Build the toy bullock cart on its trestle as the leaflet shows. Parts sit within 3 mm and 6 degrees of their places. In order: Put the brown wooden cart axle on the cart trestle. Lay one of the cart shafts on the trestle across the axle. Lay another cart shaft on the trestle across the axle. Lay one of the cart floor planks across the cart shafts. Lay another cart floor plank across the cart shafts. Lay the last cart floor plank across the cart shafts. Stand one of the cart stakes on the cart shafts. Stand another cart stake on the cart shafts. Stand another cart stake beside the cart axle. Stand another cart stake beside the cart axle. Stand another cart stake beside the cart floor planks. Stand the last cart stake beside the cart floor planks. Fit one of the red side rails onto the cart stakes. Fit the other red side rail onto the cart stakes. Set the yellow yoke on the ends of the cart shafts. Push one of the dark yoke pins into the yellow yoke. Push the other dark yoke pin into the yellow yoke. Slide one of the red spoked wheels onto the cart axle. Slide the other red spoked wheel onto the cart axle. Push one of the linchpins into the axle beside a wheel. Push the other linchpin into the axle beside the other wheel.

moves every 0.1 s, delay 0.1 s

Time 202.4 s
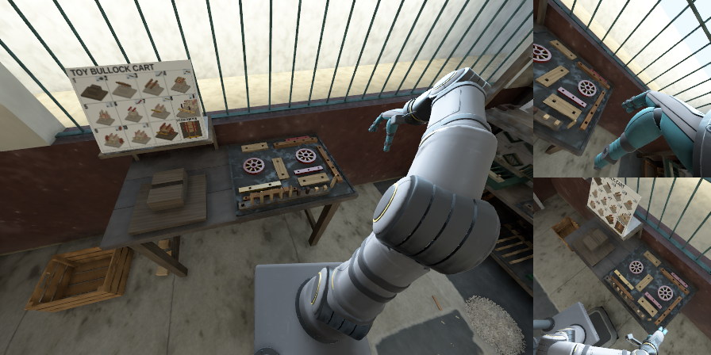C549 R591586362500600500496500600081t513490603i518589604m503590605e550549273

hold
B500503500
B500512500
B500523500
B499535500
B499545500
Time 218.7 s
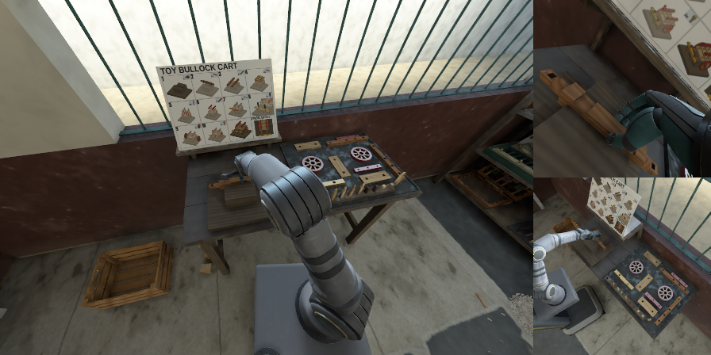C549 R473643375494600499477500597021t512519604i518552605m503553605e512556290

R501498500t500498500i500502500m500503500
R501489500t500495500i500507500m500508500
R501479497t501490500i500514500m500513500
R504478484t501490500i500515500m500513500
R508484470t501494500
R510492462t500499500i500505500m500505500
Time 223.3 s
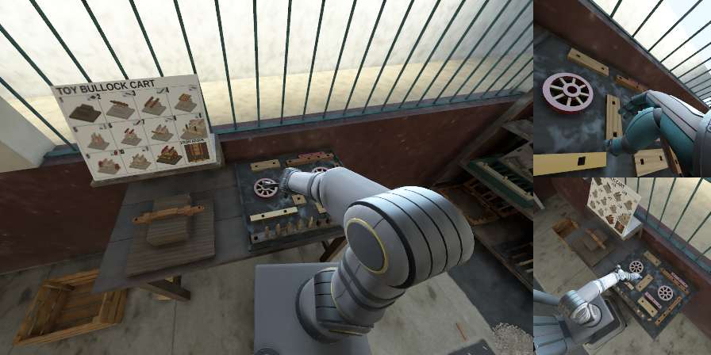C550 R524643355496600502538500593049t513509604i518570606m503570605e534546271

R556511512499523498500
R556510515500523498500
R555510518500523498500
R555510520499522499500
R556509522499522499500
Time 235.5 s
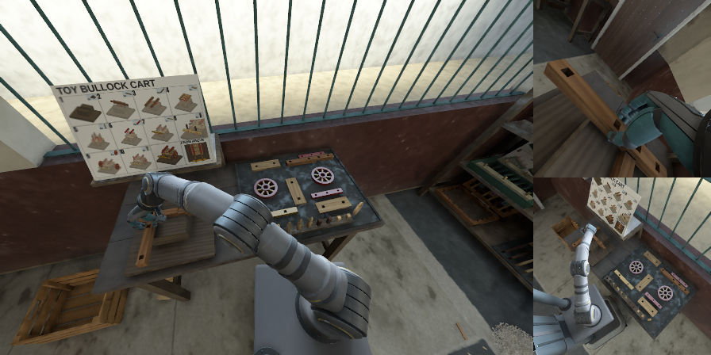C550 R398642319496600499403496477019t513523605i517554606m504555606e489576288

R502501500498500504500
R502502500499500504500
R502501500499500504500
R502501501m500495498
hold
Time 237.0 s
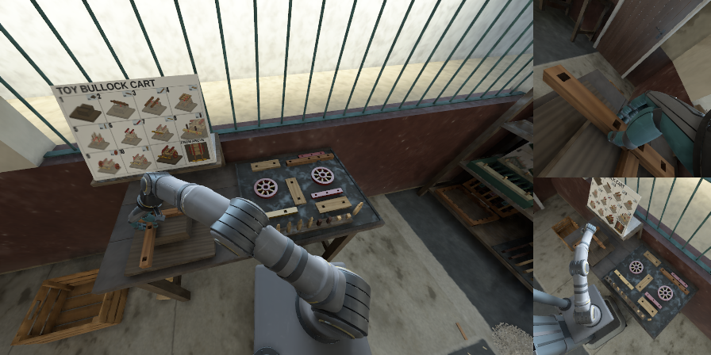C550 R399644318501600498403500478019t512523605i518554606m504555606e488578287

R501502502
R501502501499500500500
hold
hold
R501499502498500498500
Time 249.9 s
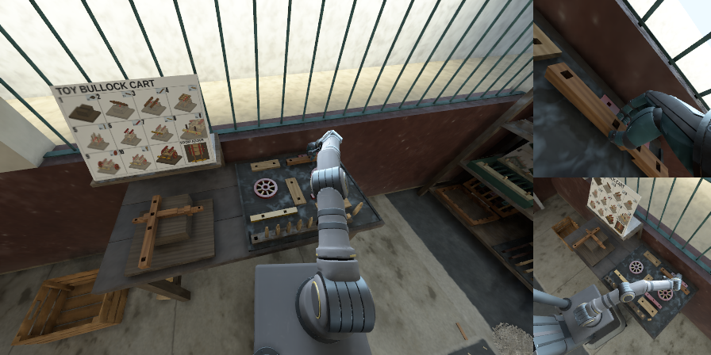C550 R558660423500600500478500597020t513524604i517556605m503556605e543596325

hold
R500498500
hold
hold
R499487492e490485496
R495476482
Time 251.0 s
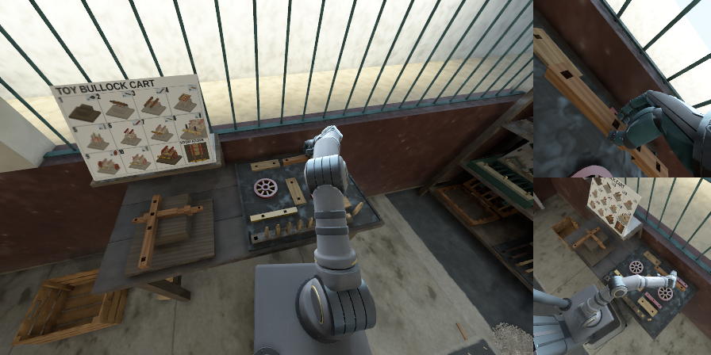C550 R548648411501600501470500596020t513524604i517556605m503556605e533576317

R447494460498482499500
R447494460498481499500
R446494461499481499500
R446494461499480499500
R446494461499479498500e489484476
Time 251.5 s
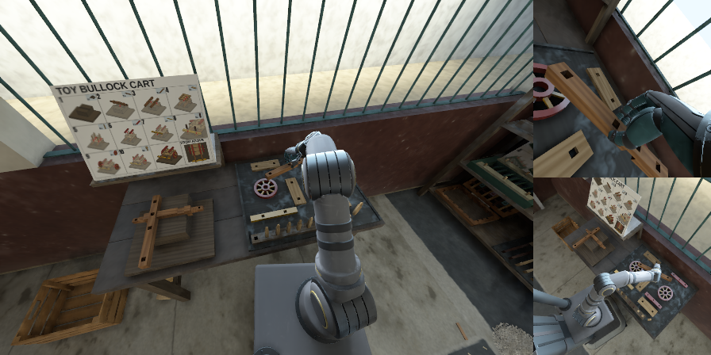C550 R525645393502600500446501584020t513524604i517556605m503556605e528562304

R447494461499478498500
R447494461499478499500
R447495461499478499500
R448495461499478499500
R448494461499478498500
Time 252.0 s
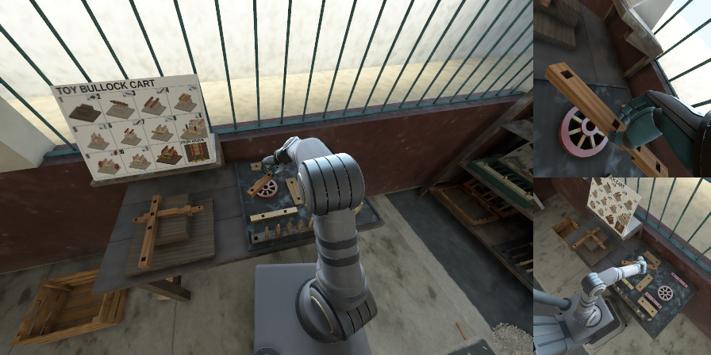C550 R501643376505600501421503562020t513524604i517556605m503556605e524556294

R448494461500478499500
R447494461500478499500
R448494461500479499500
R448494461500479499500
R448494461500480499500
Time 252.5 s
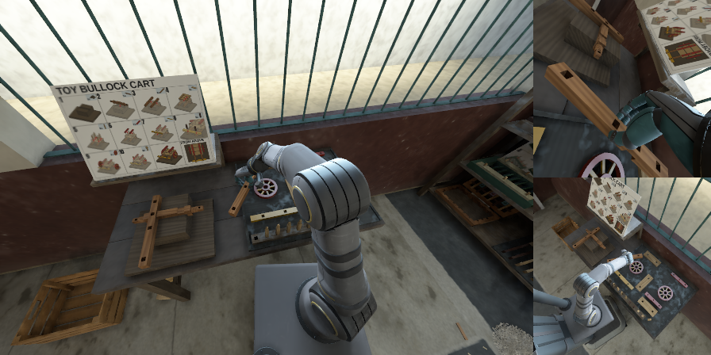C550 R477641359507600503405506532020t513524604i517556605m503556605e522553288

R448494461500480499500
R448494461500481499500e484502493
R448494461500481499500e482504493
R448494461501482499500
R448494462501483499500
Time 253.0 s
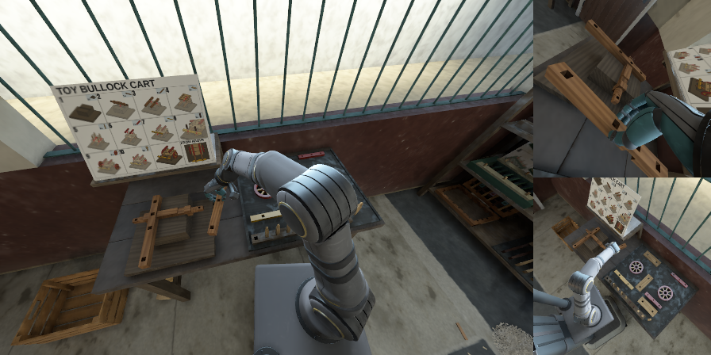C550 R455639343508600505400507505020t513524604i517556605m503556605e516554284

R449494462500485500500
R451494463500488500500
R455495466500491500500
R465500473
R476505482500498501500
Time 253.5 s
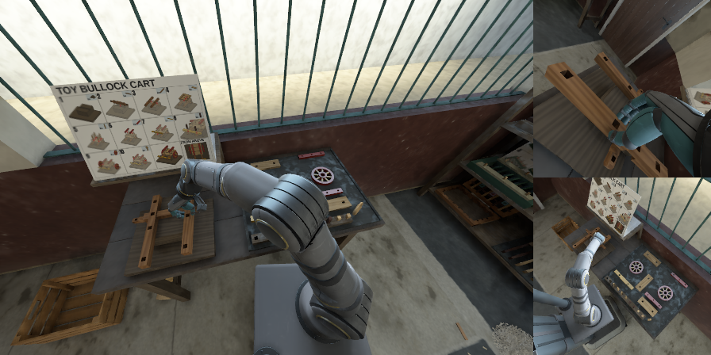C550 R430636325508599508402509480020t513524604i517556605m503556605e507557283

R488506491
hold
R500500499
R501499500
hold
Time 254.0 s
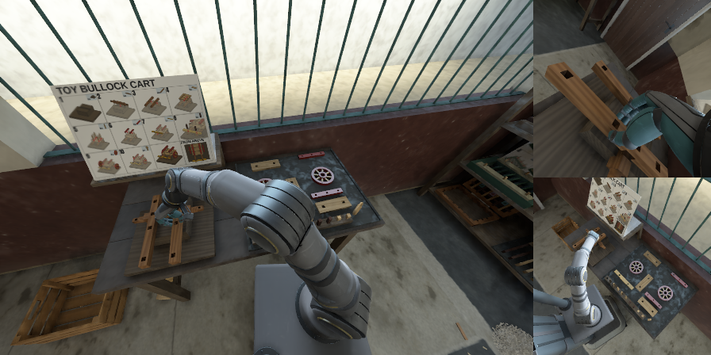C550 R423638320507599508403509478020t513524604i517556605m503556605e504559282

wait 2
R501504502
R501508503500499501500
R501508502
R501505501
R500501501500500501500
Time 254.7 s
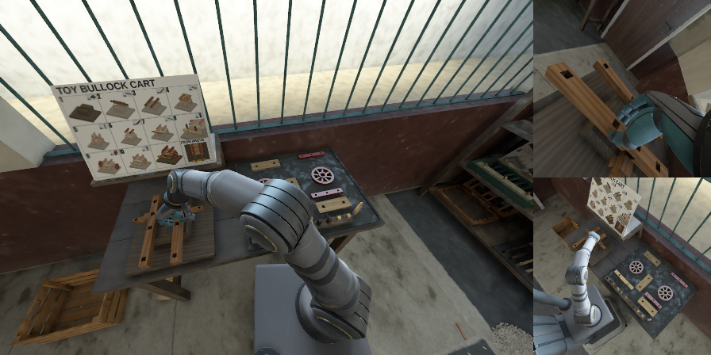C550 R423640320506599508403508478020t513524604i517556605m503556605e503560283

R499500502499500502500
R499499502499500503500
R499500502499500504500t500511497m500495499
R501501504499499505500
R502502507498499507500
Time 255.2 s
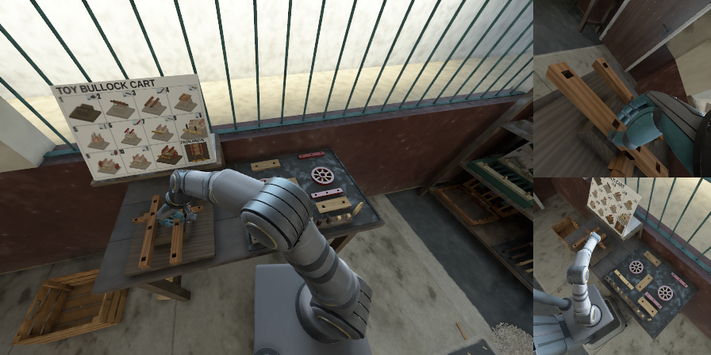C550 R422641321503600508403505477020t513524604i517556605m503556605e504560284

R502502509
R502502509499500503500
R501500506499500501500
R501500503498500500500
R501498502498500498500
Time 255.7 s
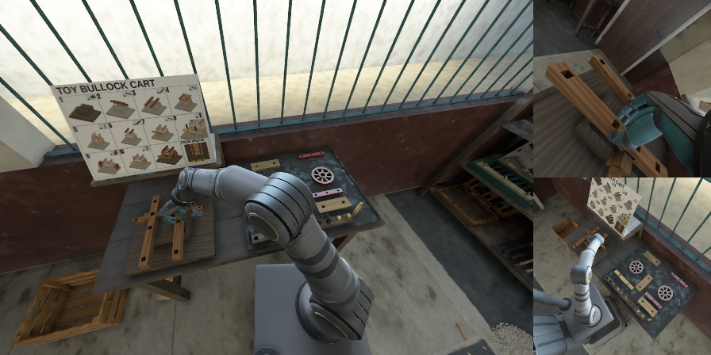C550 R422642324497600506403498477019t512524604i517555605m503556605e505561288

R501498501498501495500
R500498501498501494500
R500499501498500494500
R500500501499500495500
R500500500500500496500
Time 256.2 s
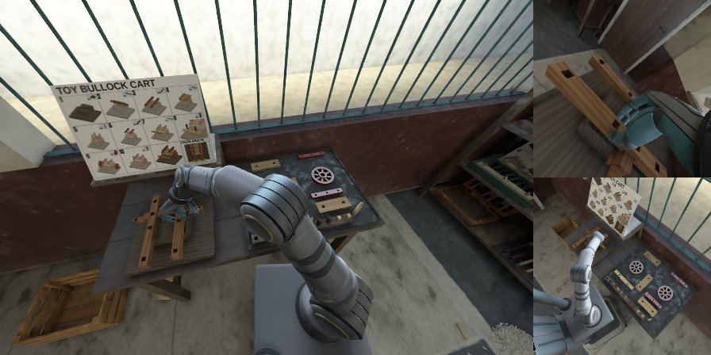C550 R422642324503600502403504477019t512524604i517555605m503556605e503563288

R500502500501500496500
R500502500501500496500
R500501500
R499499500
R499499500500499500500
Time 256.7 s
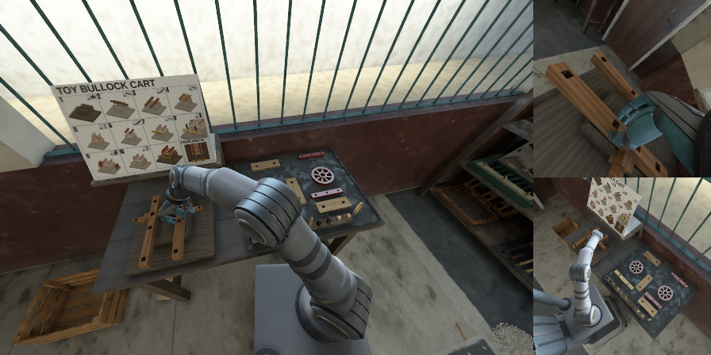C550 R422643324510599503403510477019t512524604i517555605m503556605e500564287

R499499500500499501500
R500500500499499504500
R502500501498500507500
R503500501498500509500
R503500501498500509500
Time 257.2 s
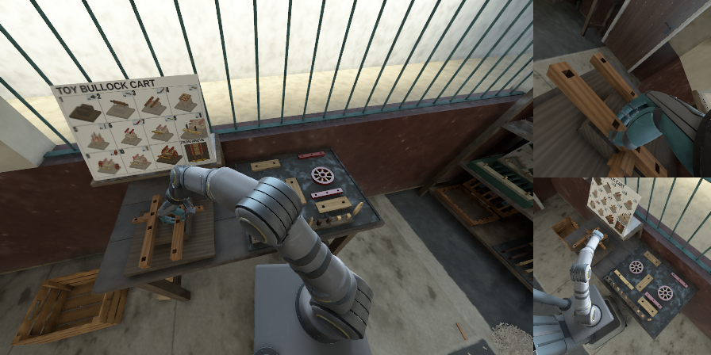C550 R422643324506600502403506476019t513524604i517555605m503556605e501564288

R503501501
R502502501499501503500
R502502500499501501500
R501502501e497501498
R501501501499500499500
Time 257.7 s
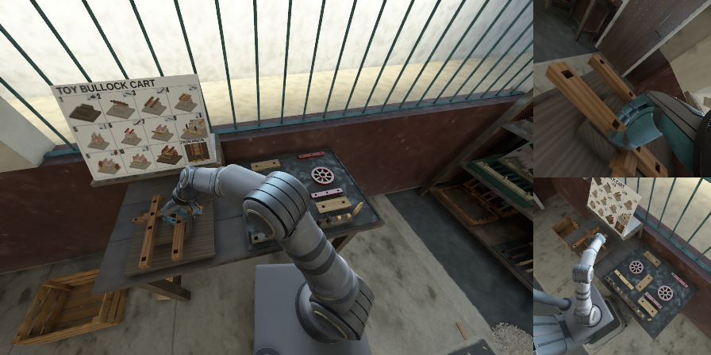C550 R422644324498600500403498477019t512524604i517555605m503556605e504563290

R501500501
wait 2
Rt500506499i500496499m500498499
Rt500499500i500499500m500499500
Ri500501500m500501500
Rt500498500i500502500m500502500
Rt500498500i500502500m500503500
R501497500t500497500i500503500m500503500
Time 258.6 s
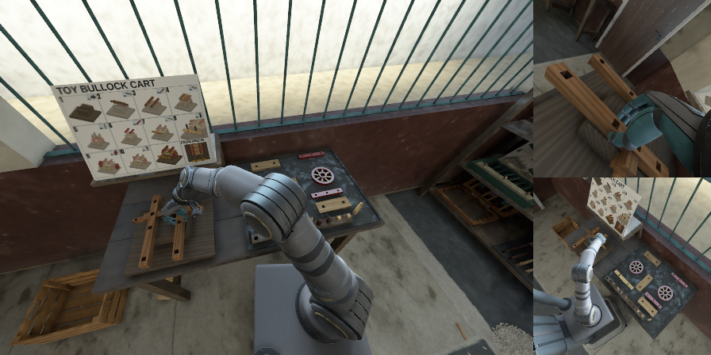C550 R422644324499600499403499477023t512522604i517558605m503558605e503563289

R503485501500504501500t500492500i500508500m500508500
R506470503500507501500t500487500i500513500m500513500
R516459510500512500500t500482500i500517500m500517500
R528458517500515500500t500481500i500519500m501518500
R541471525500518500500t500485500i500514500m501514500
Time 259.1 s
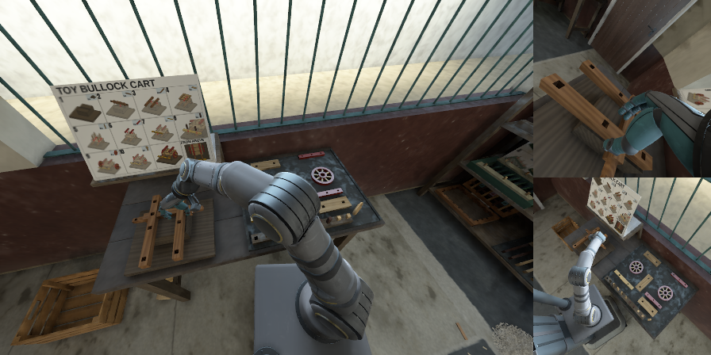C550 R426634326498600500401498487053t512507605i517573606m503573606e506559286

R550488531500520500500
R554503535499522499500
R554511536499523499500
R552514537500523499500
R550515538500522499500
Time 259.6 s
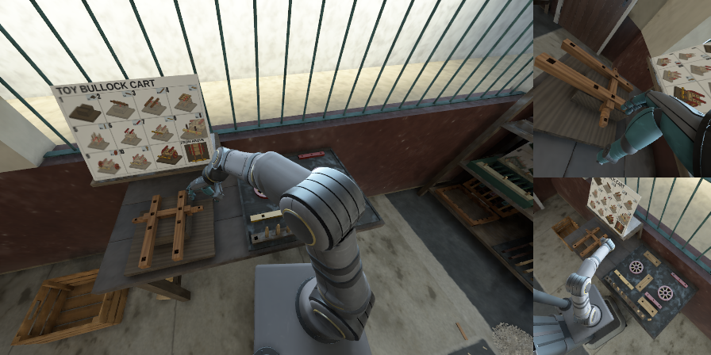C550 R447631340498600500402498520077t512495604i517584605m504584606e518552282

R546515540500523499500
R543516542500523499500
R539516544500523500500
R536516545500523500500
R533516548501523500500e490511517
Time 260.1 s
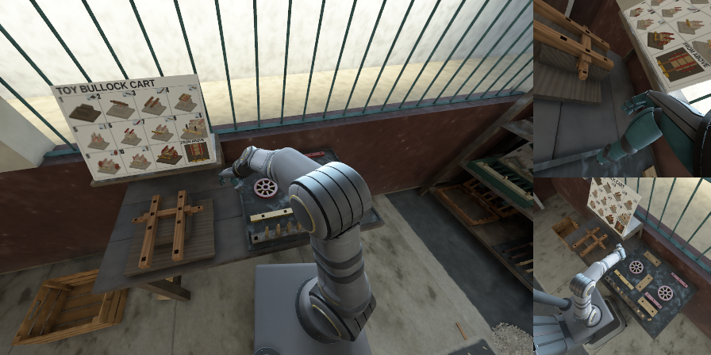C550 R465638356499600500413499549076t512495604i517584605m504584606e521552285

R531517550501523499500
R529517552501523499500
R529517553500523499500
R528518555500523500500
R528518556500523500500
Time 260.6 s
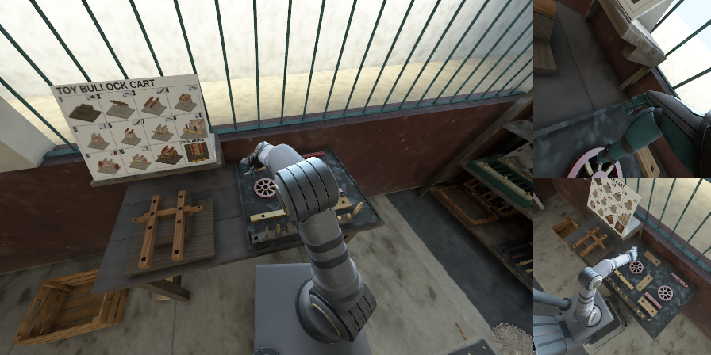C550 R481646381500600500439500579076t512495604i517584606m504584606e515559295

R528519557501522500500
R529518556501521500500
R528518554501519500500
R526517550501516500500
R520517540501512500500
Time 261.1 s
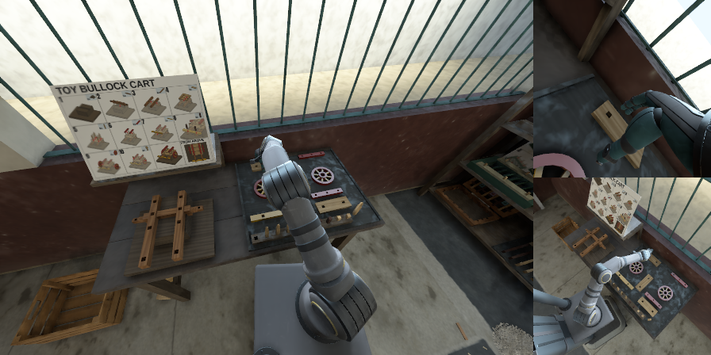C550 R494654406500600499468501595076t512495604i517584606m504584606e510575309

R514516528501509500500
R507511514
hold
R500500501
hold
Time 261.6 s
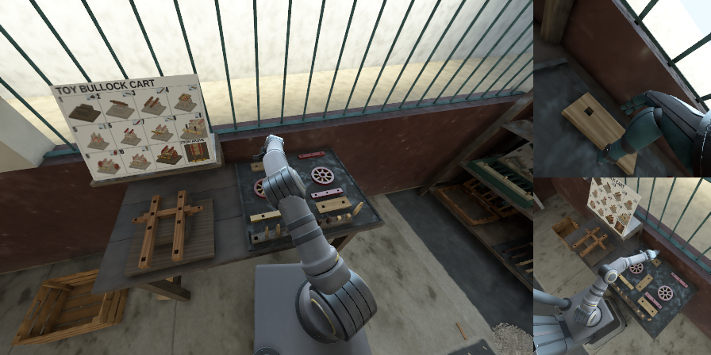C550 R498660415500600500477500597076t512495604i517584606m504584606e510587316

hold
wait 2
R501506500t500505500i500496500m500496500
R501513499500501500500
R501516499i500496500m500496500
R500513499t500504500i500496500m500496500
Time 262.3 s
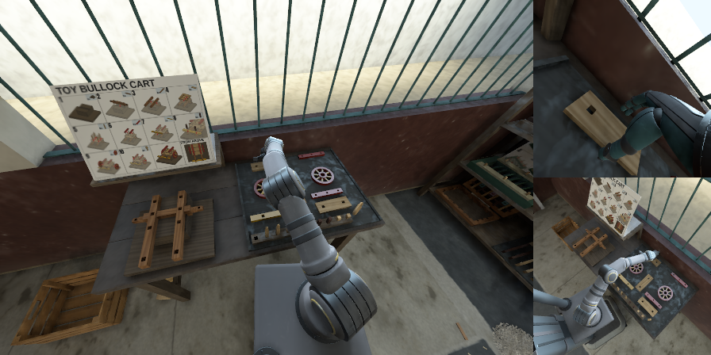C550 R498662415500600500478500598069t512499605i517580606m504581606e510588317

R500507499t500505500i500496500m500495500
R501503500
Rt500505500i500496500m500495500
Rt500504500i500496500m500495500
Rt500504500m500495500
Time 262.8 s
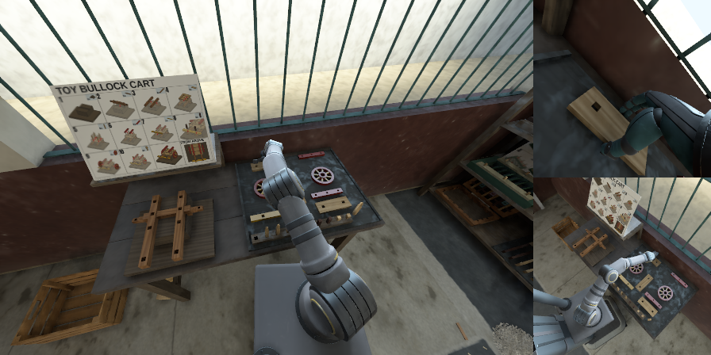C550 R498665415500600500478500598057t512505605i517575606m504575606e510589317

Rt500504500i500496500m500495500
Rt500504500i500496500m500495500
Rt500504500i500496500m500495500
Rt500499500i500496500m499500500
Rt500502500i500499500m500499500
Rt500508500i500497500m500497499
R501498499t501514499i500494499m500495499
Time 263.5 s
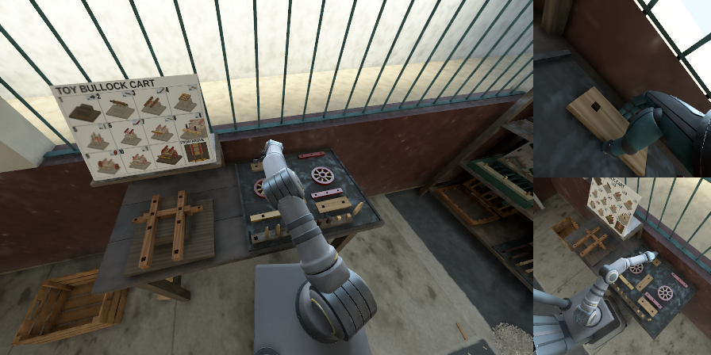C550 R498665415500600500478500598050t512507605i517569606m503570606e510589317

R501491499t501515498i500492499
R501483498t501515498m500494499e496492495
R502477493i500491499
R503475486m500493499
R505478481
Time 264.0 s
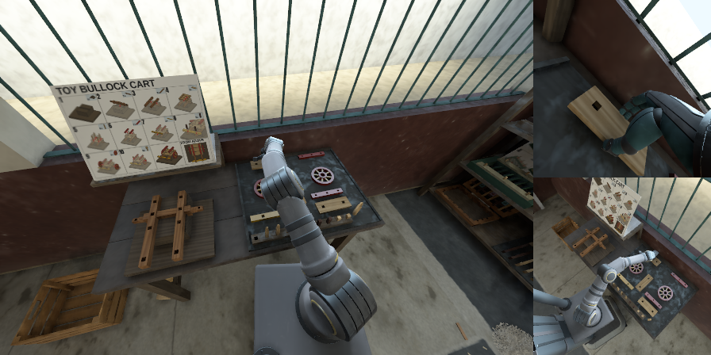C550 R498660413500600500478500598047t513509604i517569605m503569605e509587315

R505482481
R504489487
hold
R501498498
hold
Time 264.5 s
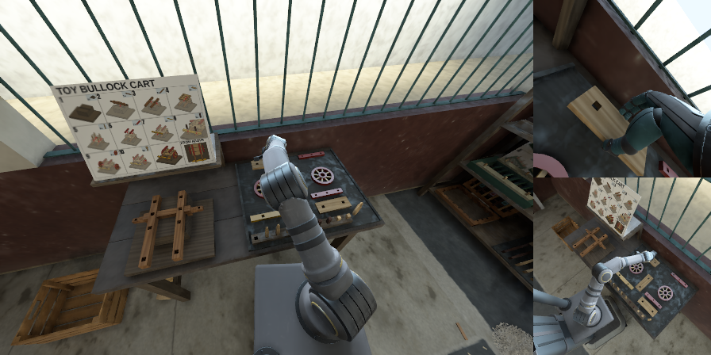C550 R500654408500600500478500598047t513509604i517569605m503569605e509577310

hold
hold
B495505500
B485515500
R499499499500500500500 B475526500
R498498498 B467535500
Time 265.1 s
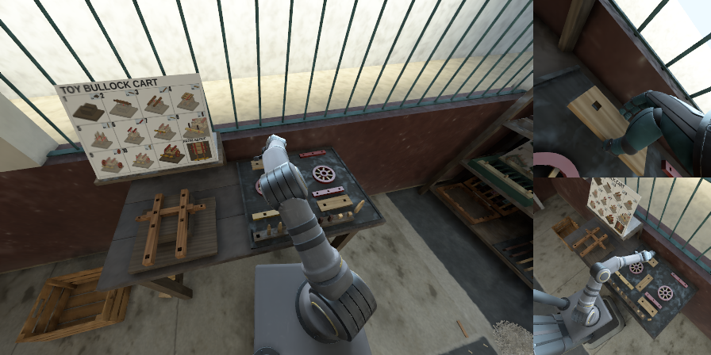C550 R499654405500600500478500597047t513509604i517569605m503569605e508577307

Rt499514499 B461541500
B458543500
B458543500
B462539500
B468533500
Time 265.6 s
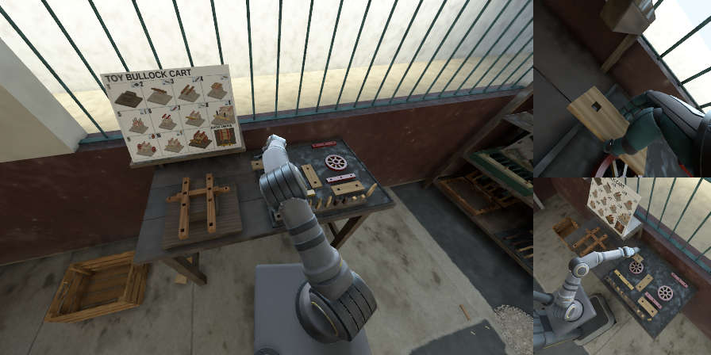C549 R497653405500600500477500597047t512509605i517568605m503569605e510577310

B477524500
B487514500
hold
hold
Rt501515499i500492500
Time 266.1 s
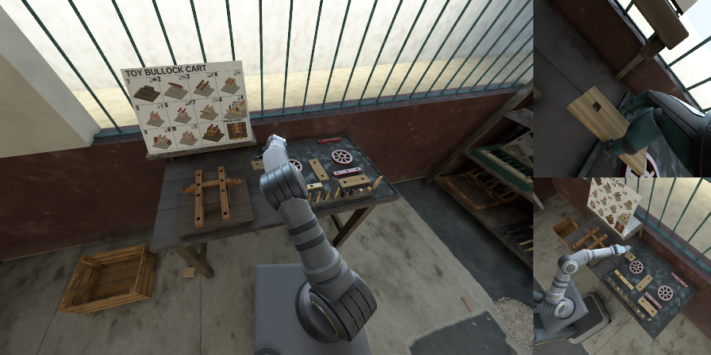C550 R502655407500600500478500598047t512509605i517568605m503569605e511579310

hold
hold
hold
R502492489
R502484478
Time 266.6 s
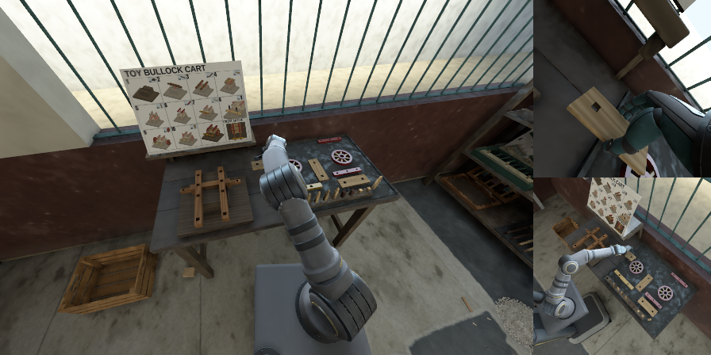C550 R501656407500600500478500598047t512509605i517569606m503569605e511579309

R498475465
R491473459
R478473458
R466476461
R455480467
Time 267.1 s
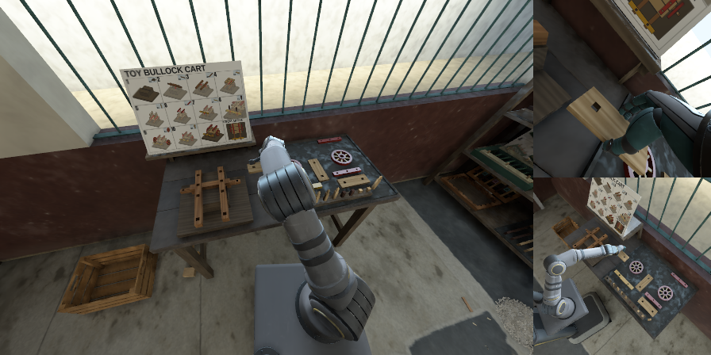C550 R498646393500600501478499598047t512509605i517569606m503569606e510566297

R449484472499500499500
R446486475e472506472
R445487477500499499500e472510474
R444486479t502515498m501494499
R444487481500499499500
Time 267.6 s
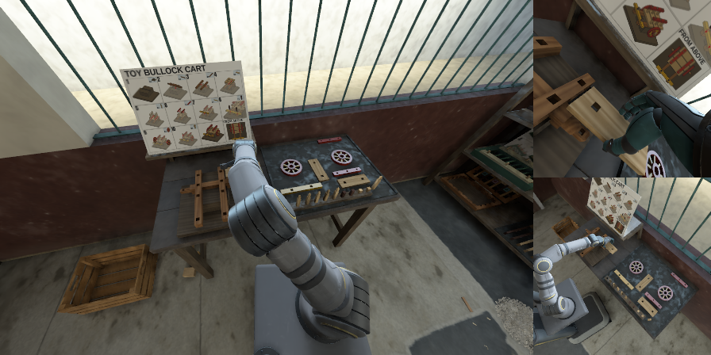C550 R473638379501600500477500597047t512509605i517569606m503569606e500566283

R443487482
R444488484
R447492489
R452499495
R466508503500500500500
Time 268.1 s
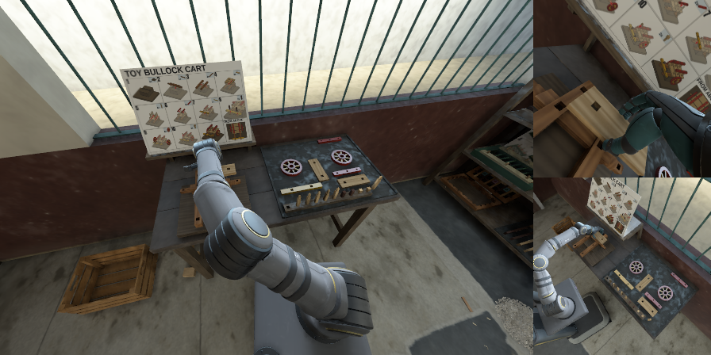C550 R448634372502600500477500597047t513509605i518569606m504569606e490573277

R480514509
R492512509
hold
hold
hold
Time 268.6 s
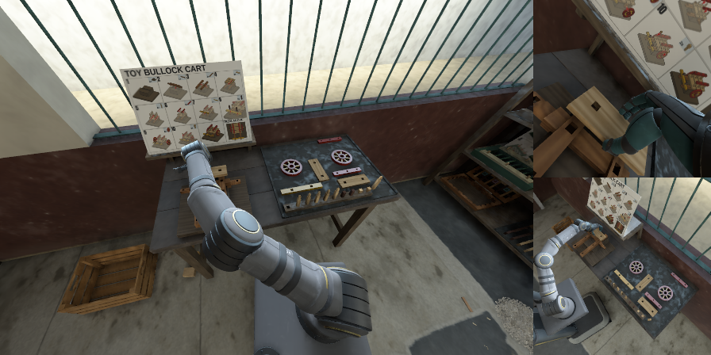C550 R440638374502600500477500597047t513509605i518569606m504569606e486581281

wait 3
R500502506
R499505511500500501500
R498507515
R497507514501500502500
R498506510
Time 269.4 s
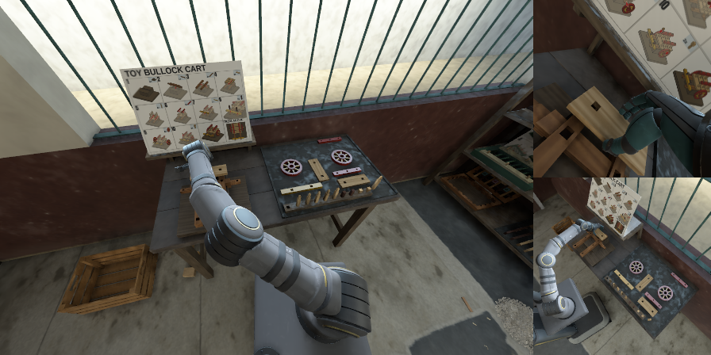C550 R440639377501600500477500597047t513509605i518569606m504569606e486583284

R499505505
R501504501
R501503500
hold
hold
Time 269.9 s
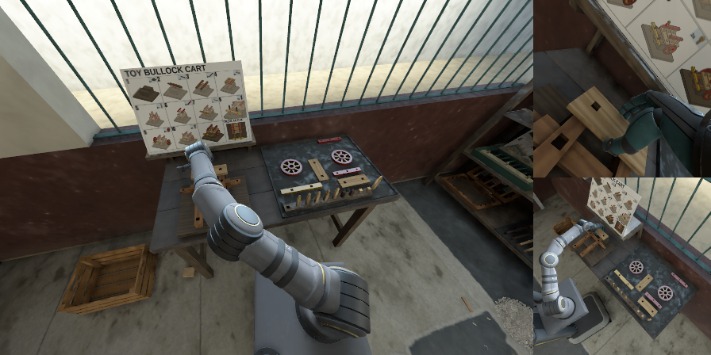C550 R439642380500600501477499597047t513509605i518569606m504569606e486585287

hold
Rt500507500i500496500m500497500
Rt500499500i500499500m500499500
Ri500501500m500501500
Rt500499500i500502500m500502500
Rt500499500i500503500m500503500
R502498499t500498500i500503500m500503500
R505487496499501500500t500492500i500508500m500508500
R512476493499503499500t500488500i500512500m500512500
R528474492497508499500e504483486
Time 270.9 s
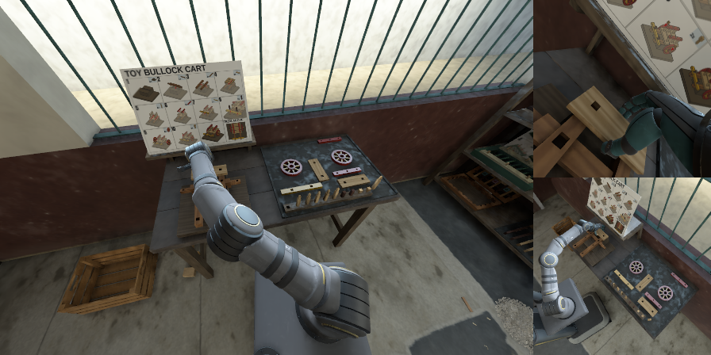C550 R440641379500600501477499597056t513505605i518574606m504574606e486584286

R544481492496514498500m499507499
R555492495494518497500
R560499497494520497500
R563504500494521497500
R564506501495521497500
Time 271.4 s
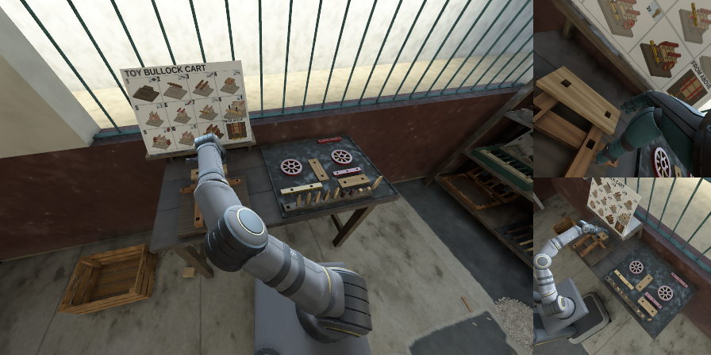C550 R458634376502600494497506600077t513494605i518584606m503584605e489577280

R564507502495521497500
R563508503496521497500e501500504
R563508505497521497500e500503507
R563509507497521497500e500505511
R563510508498521498500e501506515
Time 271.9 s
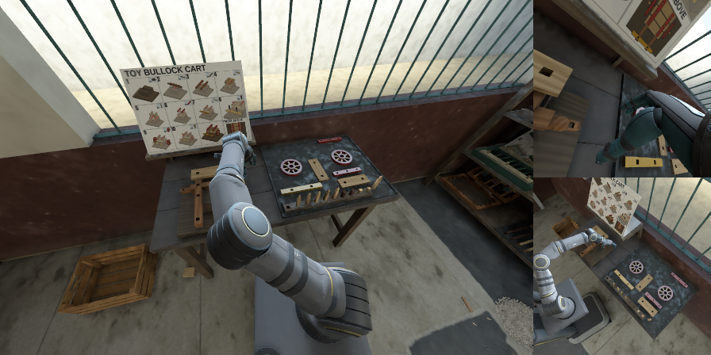C550 R483637376503599487527512596078t513494605i518584606m503585605e490575281

R562510510499521498500
R561512512500521498500
R561512514500521498500
R560513516501521498500
R559514518502521498500
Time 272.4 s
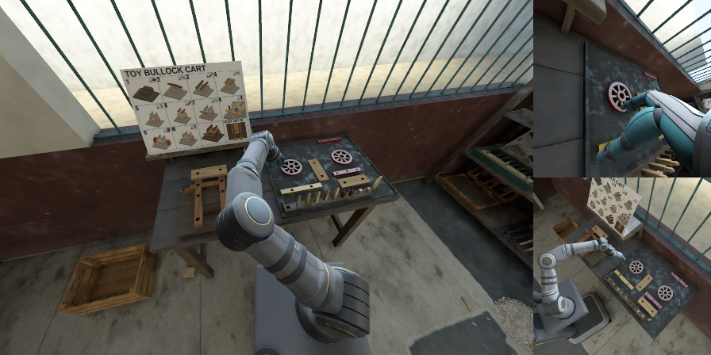C550 R513643381501599484559512580078t513494605i518584606m503585605e492579289

R558515521503520498500
R557515522504520498500
R556516524505520498500e517526535
R555517525505520498500e521529535
R554518527506519498500e526531536
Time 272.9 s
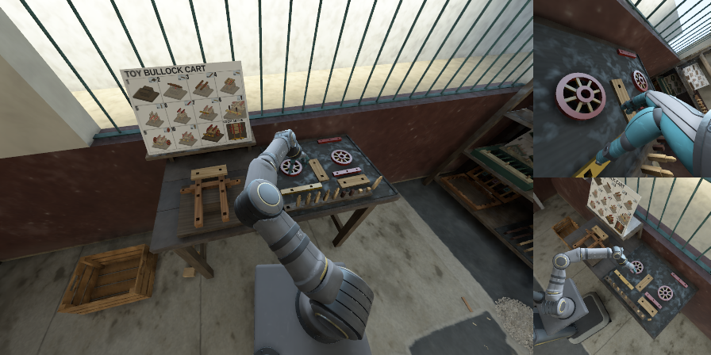C550 R539649390499599488582508557078t513494605i518584606m503585605e498587304

R552517528506519498500e532530534
R549517527507518498500e535530532
R544516526506516499500e538529527
R534516520505512499500
R524515514504508499500
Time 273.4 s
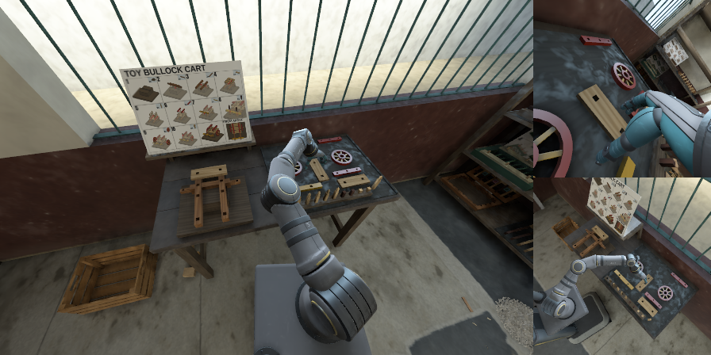C550 R562657403500600497595501531078t513494605i518584606m503585605e512601319

R513511507
hold
hold
hold
hold
